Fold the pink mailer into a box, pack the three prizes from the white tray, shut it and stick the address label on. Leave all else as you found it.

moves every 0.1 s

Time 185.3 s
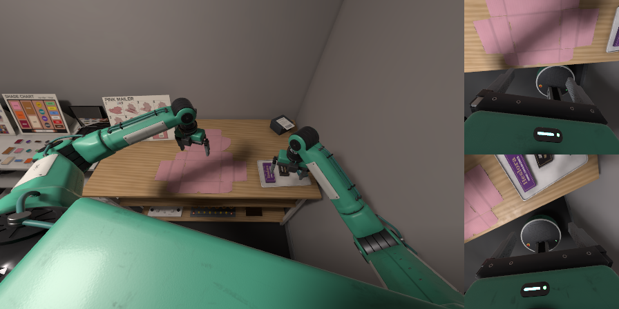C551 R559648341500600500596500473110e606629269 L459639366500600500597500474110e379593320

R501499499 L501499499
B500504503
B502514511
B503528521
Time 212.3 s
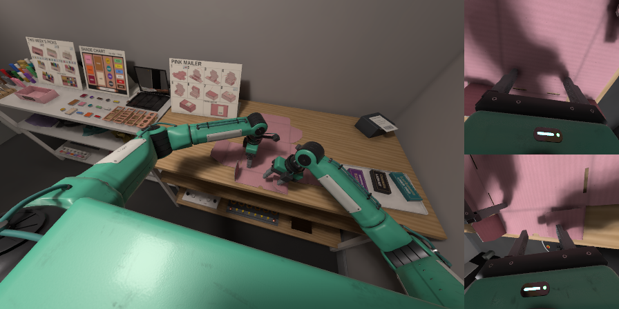C551 R543650336464593510589537475060e620625263 L524658372500600500473500404099e436599344

R512487466496500487475
R522494466496500484500e516487498
R530501470495500483460e522480500
R531504480494500483465e522476505
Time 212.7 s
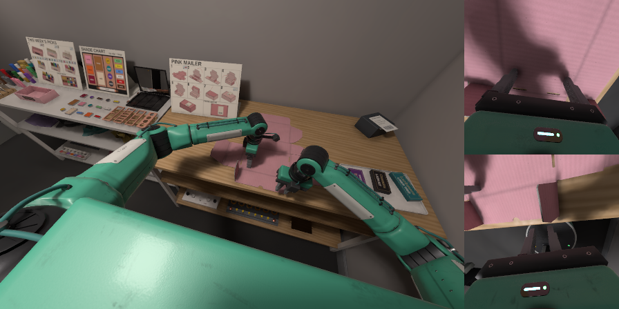C551 R552647322486599505595515473014e627619262 L524658372500600500473500404099e437599344

R528505490495500485500e517474510
R519502502497500491500e512476512
R509499511e508480513
R504491516e502484515
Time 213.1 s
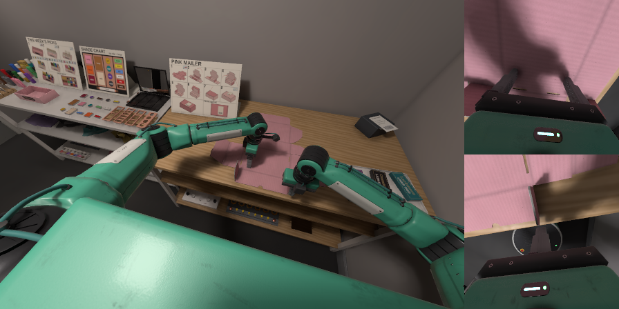C551 R560648321500600500596500473000e633609267 L524658372500600500473500404099e436599344

R504484519e500487515
R506481526e501479519
R508482533e500476522
R509488538e496482520
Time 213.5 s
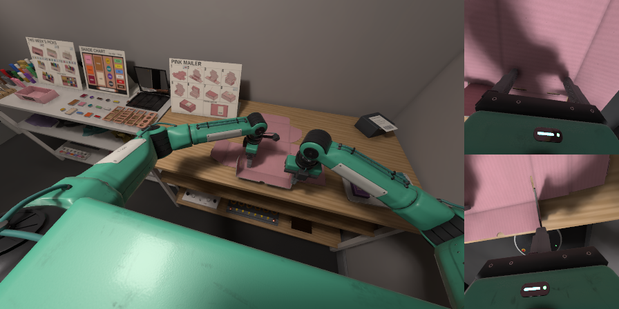C551 R562640331500600499596500473000e634601275 L524658372500600500474500403099e436599344

R509496538e492492516
R509504535e491497513
R507510530
R505511522
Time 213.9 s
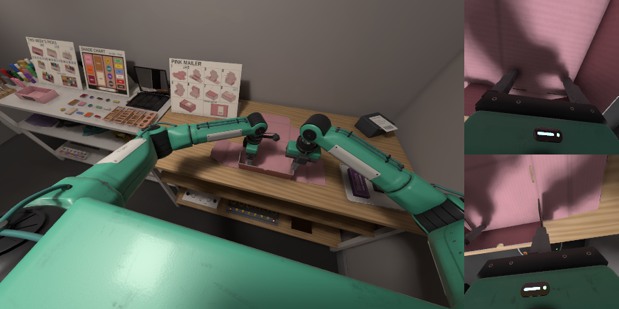C551 R566638346500600500596500473000e630598281 L524658372500600500474500403099e437599344

R503507515 L499518499
R503492513
R503479516500500501535
R498487517502500506500
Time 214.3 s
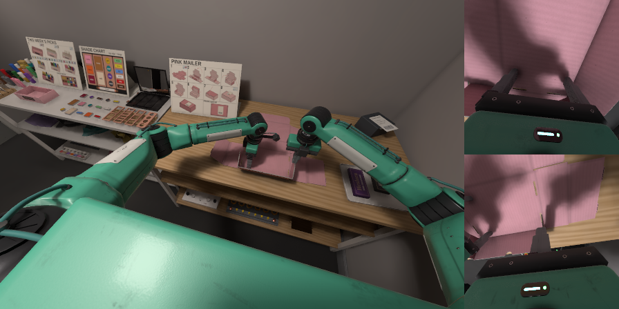C551 R567635352499600500596501473001e628595284 L524658372500600500474500404099e436599344

R493505516504500511540
R498511513504500512534
R508510509503500510518
R523509502
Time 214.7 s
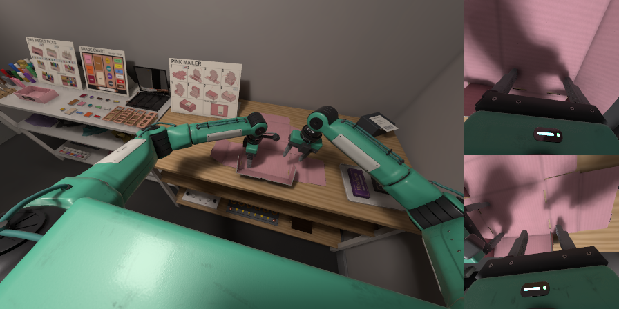C551 R567637357484599505595517473059e629599280 L524658372500600500474500403099e436599344

R536508496
R543508492499500499500
R546508490499500498500
R546507491499500498500e520491478
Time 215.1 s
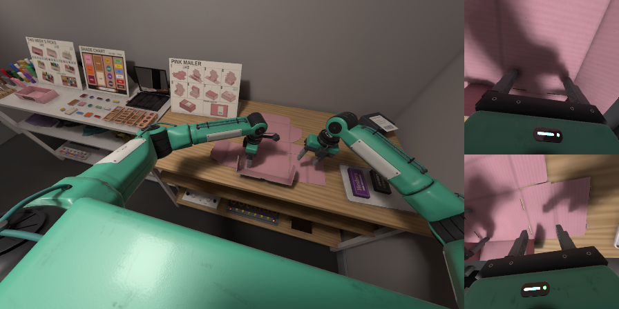C551 R585641354484599504595517473059e637598271 L524658372500600500474500404099e436599344

R545508491499500498500
R538516492500500498500
R528525494500500498500
R515526497
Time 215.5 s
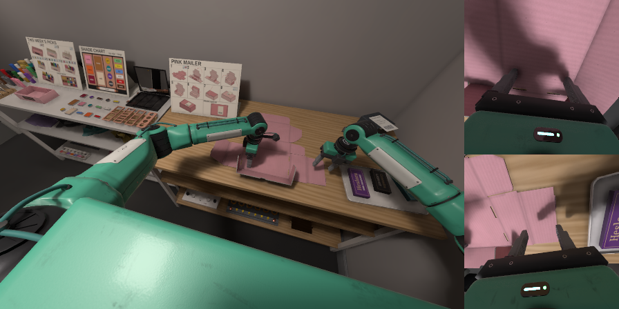C551 R601648351487599504595514473059e643596263 L524657372500600500474500404099e436598344

R504521500
R500516501
R499513501
R499510500
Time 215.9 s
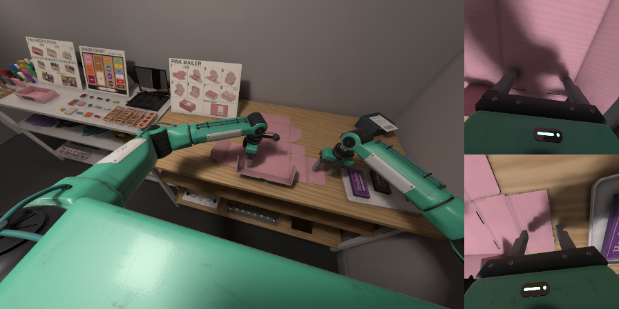C551 R603655350487599504595514473059e642599262 L524657372500600500474500404099e436598344

R500508500
R500505501
hold
hold
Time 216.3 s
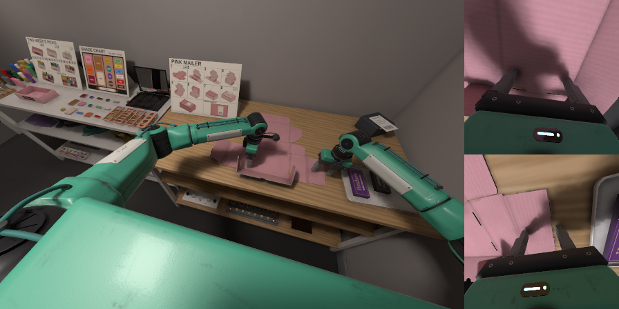C551 R603657350488599504595513473059e642599262 L524658372500600500474500403099e436599344

R498503503
R495502505500499501500
R492502506
R490501505
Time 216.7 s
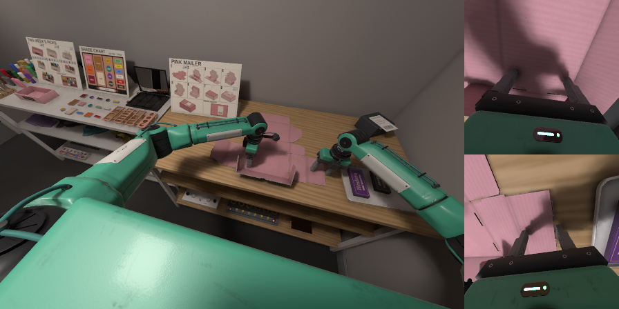C551 R602656352488599503596513473060e641600263 L524657372500600500474500403099e436599344

R492500503
R495496502
R494491502
R493485503501500504500
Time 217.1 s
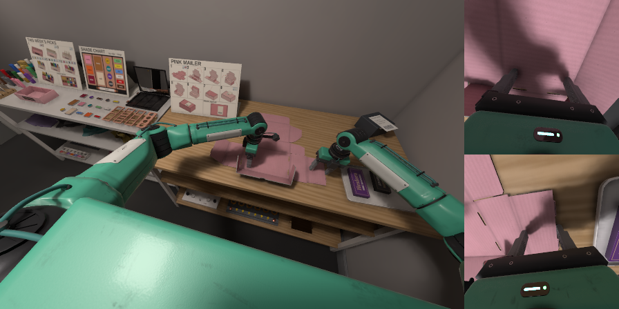C551 R600655352488599503596512474061e641599264 L524657372500600500474500403099e436598344

R490479504503500510500
R487475504504499515500
R482474506505499517500
R477474507505500516500e502499497
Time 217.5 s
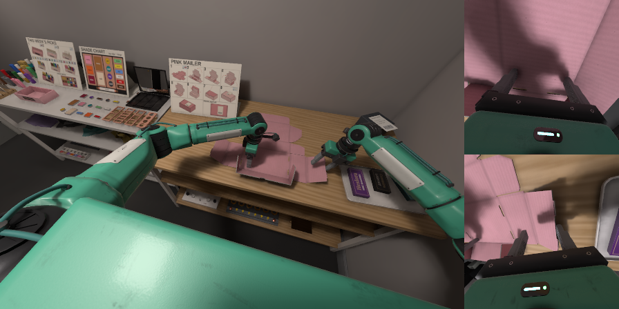C551 R598645353472596507592529474061e643598261 L524658372500600500474500403099e436599344

R471478509504500513500
R468486509502499509500
R471494509
R477499507
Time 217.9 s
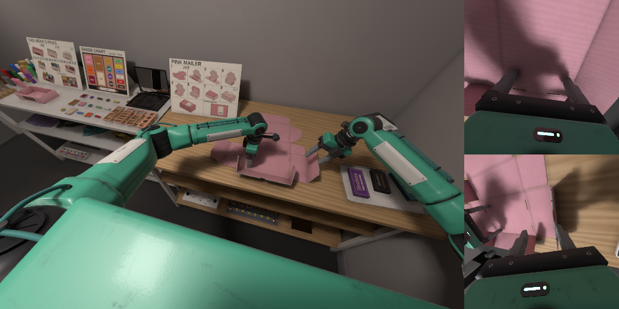C551 R587636356461591510588540475059e641598265 L524658372500600500474500404099e436599344

R485495505501500500500
R493490506500500497500
R500491520498499494500
R506499534497500491500
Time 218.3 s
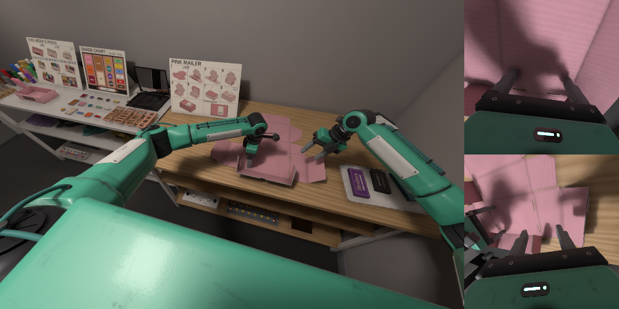C551 R584633360465593509590536475059e638597271 L524658372500600500474500404099e436599344

R509505540497500489500
R510507539497500489500
R509513534498500490500
R507521528498500490500
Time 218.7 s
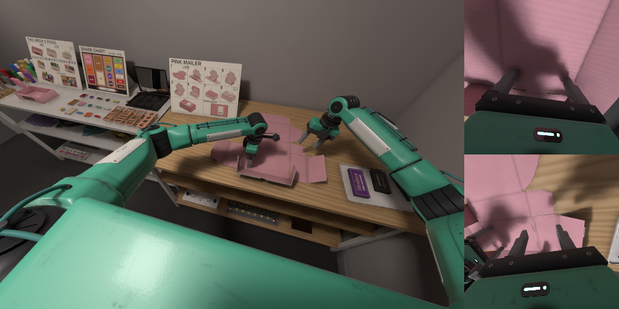C551 R588637376480598505594520474059e628593286 L524658372500600500474500404099e436598343

R505530520498500490500
R503536514498500491500
R502533508e487505508
R501525503500500498500
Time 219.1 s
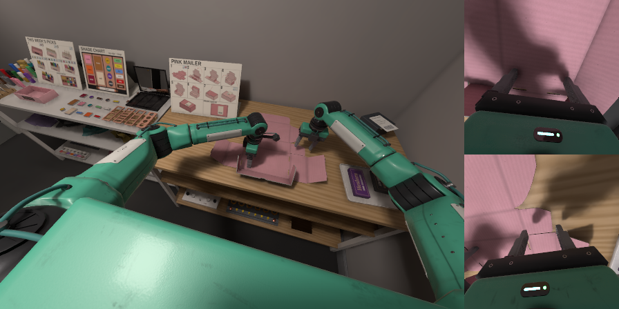C551 R589651382491600501596509474059e620594292 L524657371500600500474500404099e436598343

R501517500
R500513500
R500511500
R500509500
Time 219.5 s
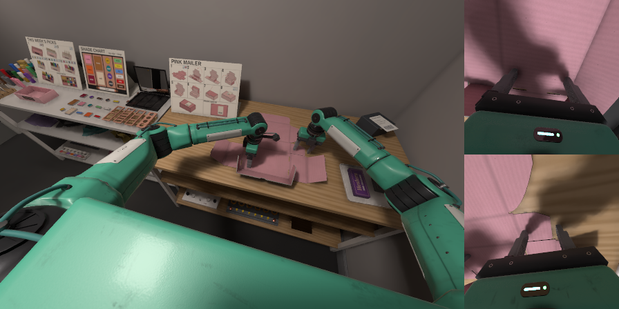C551 R590657382492600502596508474059e619596292 L524657372500600500474500404099e436598343

hold
R500503501
hold
hold
R497503502
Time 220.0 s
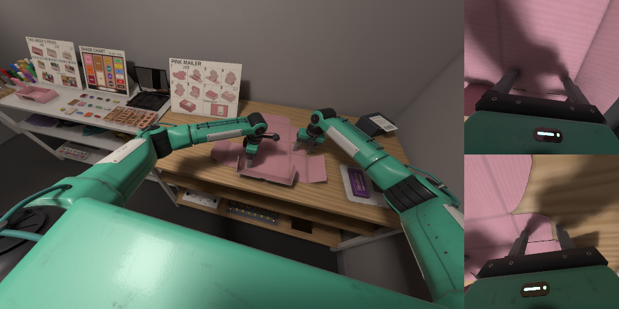C551 R590657382493600502596508474059e619596292 L524658372500600500474500404099e436599344

R494502503
R491502504
R490501503
R493499502
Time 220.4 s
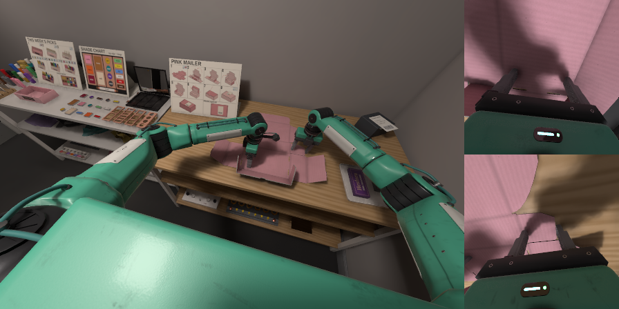C551 R587657383493600502596507473061e617596294 L524658372500600500474500404099e436599344

R495497501501500502500
R495490502502500505500
R494484502502499509500
R491480502503499513500
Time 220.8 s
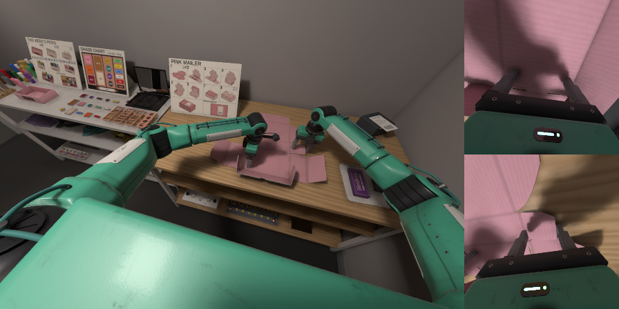C551 R587653383487599503596513474061e619596292 L524657372500600500474500403099e436598344

R488477503504500515500
R483475505505500517500
R477475506505500517500
R470479508503499513500
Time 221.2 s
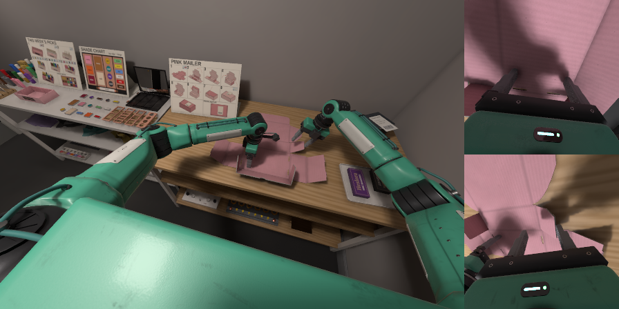C551 R582642385466594510590535475060e621596290 L524658372500600500474500403099e436599344

R464486510502499508500e488500510
R459497512e483501513
R459509512e478504514
R465521510
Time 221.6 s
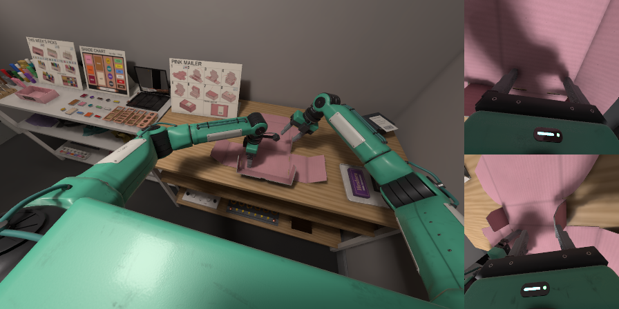C551 R566637389461591511588541476059e615596295 L525658372500600500474500404099e437599344

R474529507
R483525505
R491522503
R496518501
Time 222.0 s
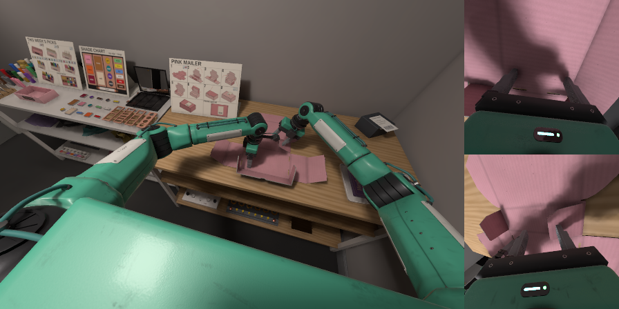C551 R558649391460591511588541476059e608601297 L524658372500600500474500404099e436599343

R499512501
R500508500
R501503501
R504496507499500498500
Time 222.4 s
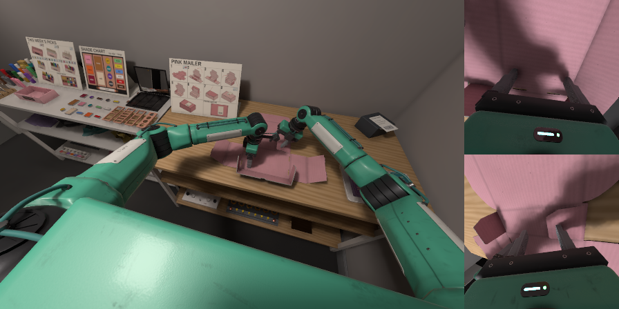C551 R558652391460591511588542476059e607602297 L524658372500600500474500404099e436599343

R509489514498500494500
R518486521497500490500
R528488524496500486476
R537494520496500484500
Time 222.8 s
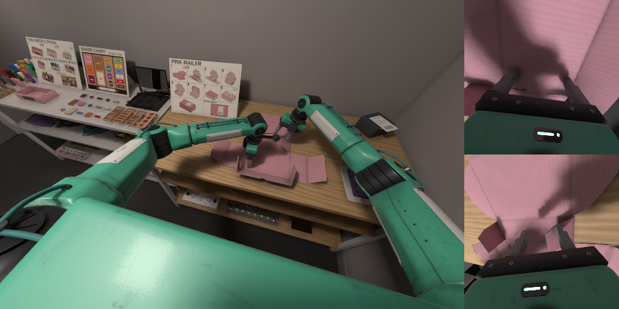C551 R566647399473596507593528475049e601592305 L524658372500600500474500404099e436599343

R541501512496500482460
R538505502496500483465
R529504495496500485500
R515502490497500490500
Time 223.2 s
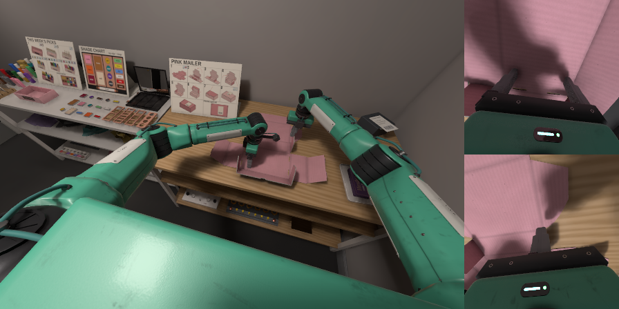C551 R581648401497600501596503474000e597586309 L524658371500600500474500404099e436599343

R503499487499500496500e515501494
R497494486
R496489487
R494487484501500500500
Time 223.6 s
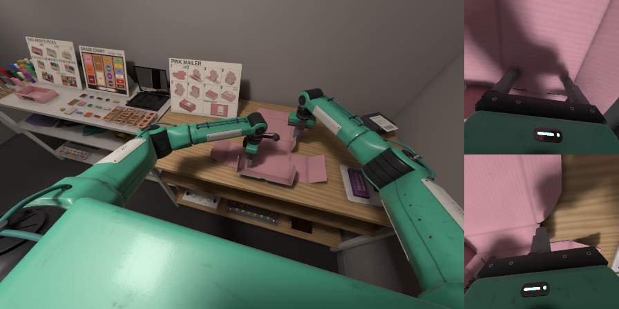C551 R581644395501600501596499474000e605586305 L524657371500600500474500404099e436598343

R492486479503500499500
R492488473507500498500
R491492471510500498500
R490497470511500498500
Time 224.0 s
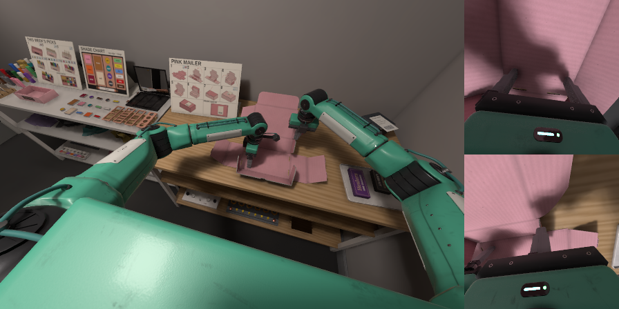C551 R578637386504599513596499473000e618588296 L524658371500600500473500404099e436598343

R490502471511500497500
R491506474508499498500
R493509478504499499500
R494510483501500500500e507504491
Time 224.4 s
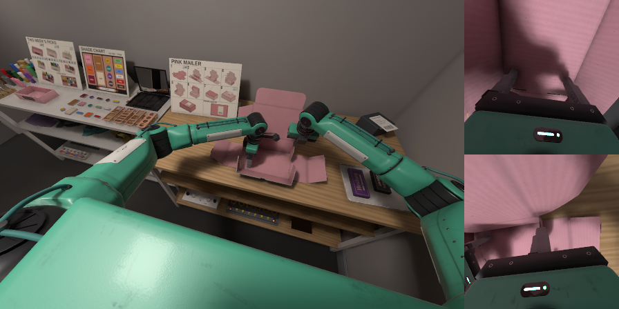C551 R574637375508596527597499474000e627592287 L524658372500600500473500404099e436599344

R496510488
R497510493
R498510496
R500511499
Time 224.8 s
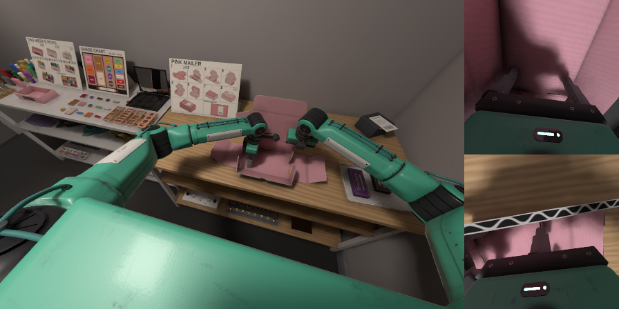C551 R573640371508596527596500474000e628593286 L524658372500600500474500404099e436599344

R501512501
R501511502500500500500
hold
hold
R501513502 L498498497
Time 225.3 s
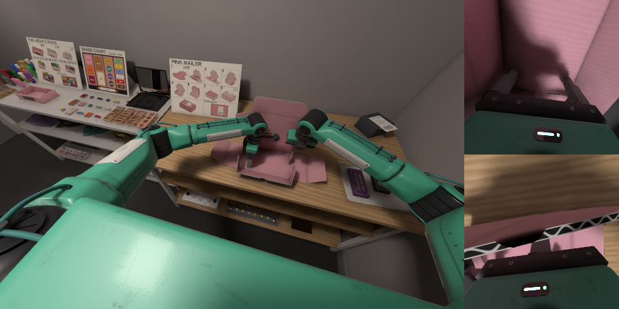C551 R573640371507596527596500474000e629594286 L524658372500600500474500404099e437599344

R501515502 L498478495500500500503e494489505
R501516502 L498461494
R501518502 L496457489501500500504
L491466480501500500500
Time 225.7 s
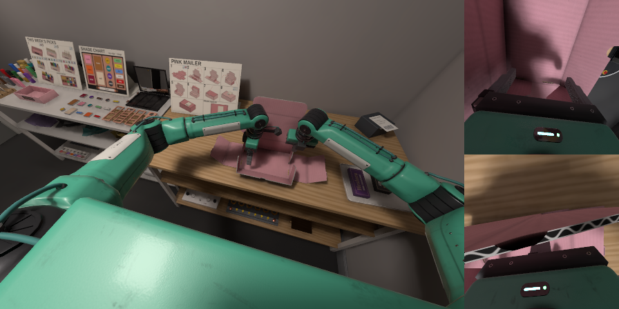C551 R573640370507596527596500474000e628593285 L523644368500600501474501404106e433593346

L486477472501500499504
L480488473501500499500
R501518502 L477495479501500500500
L474504491
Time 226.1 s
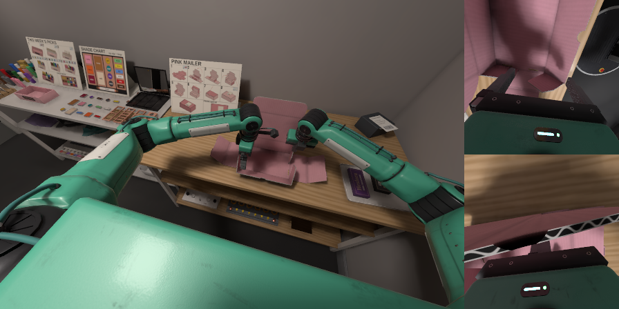C551 R573640371507596527596500474000e629594285 L515637357501600504474504404110e423592345

L473510501
L484508510
L498503515500500500490
L505498516
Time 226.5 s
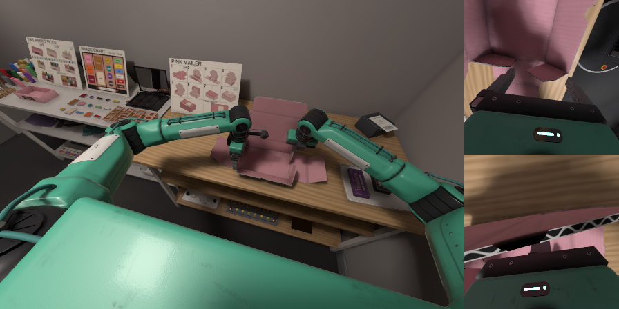C551 R573640370508596527596500474000e629593285 L508640360501600504473504404100e417593343

L506496515500500500485
L506497516
L507501519500500500487
L508505522
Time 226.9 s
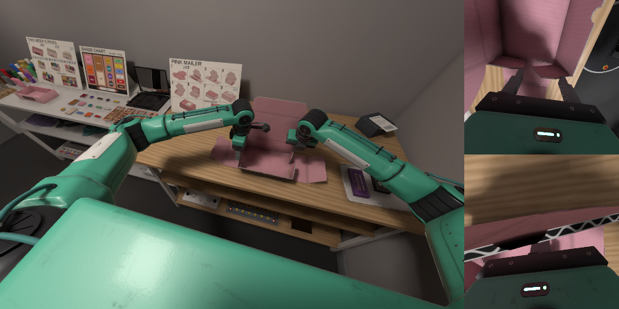C551 R573640371507596527596500474000e629594286 L511638367501600503473503404073e421591345

L508509523500500500493
L506511518499500501500
L504511512498500501500
L503511506e505500501
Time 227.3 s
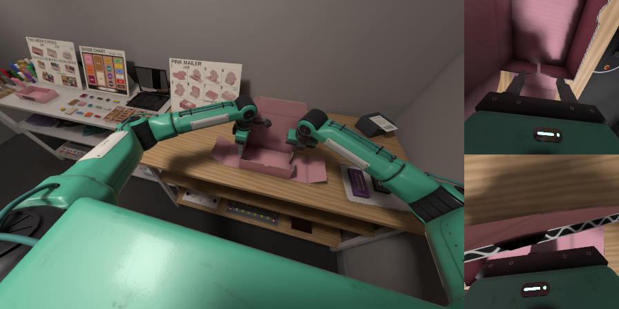C551 R573640371507596527596500474000e629594285 L513640375500600500473500404066e425591346

R501517502 L502511502
R499511502 L502511501
R498503502499500500510
R502490496498500501508
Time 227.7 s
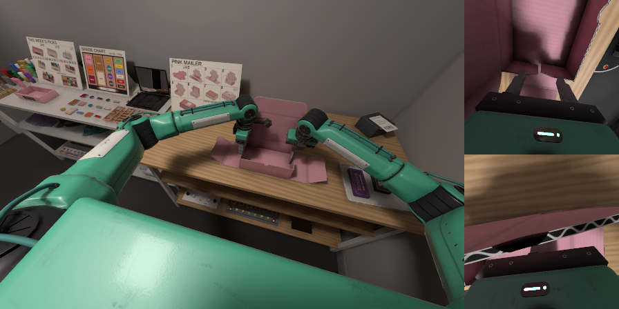C551 R573640371508596526596499473006e628593286 L513641375500600499473499404066e426590346

R511479488497500503517
R530481476495500506500
R545495467492499508528e533492464
R552504465491499508500
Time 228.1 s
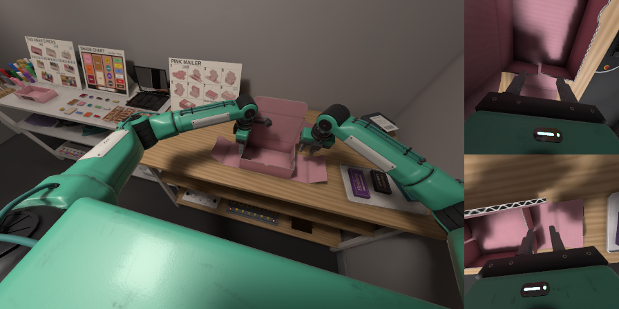C551 R584634360500598518596505474040e638590275 L513640374500600500473500404066e426590345

R551507467491500508514
R537519479491500508500
R522530493492500507500
R507533501495500504500
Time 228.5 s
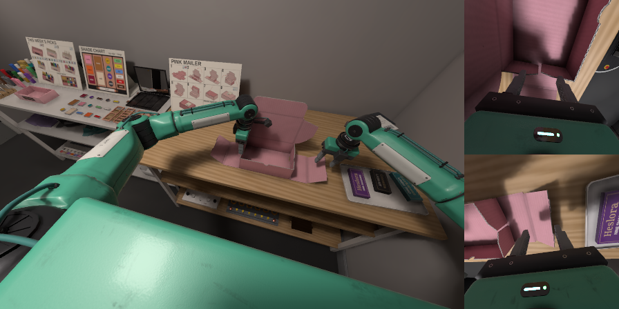C551 R600642351488599506595513473054e645591263 L513641375500600500473500404066e425590346

R499530502
R497520502499500500500
R499510501
hold
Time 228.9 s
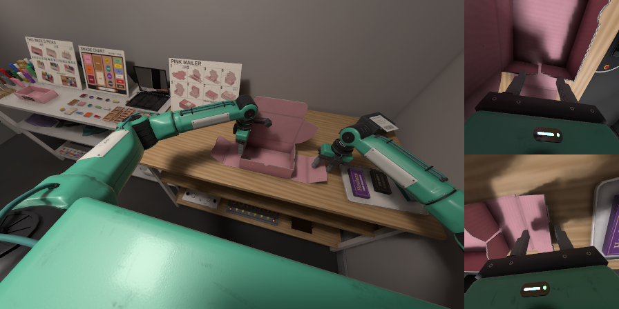C551 R600651352487599503595513473054e643595264 L513641374500600500473500404066e425590345

hold
hold
R494498503501499500500
R490496505501498501490
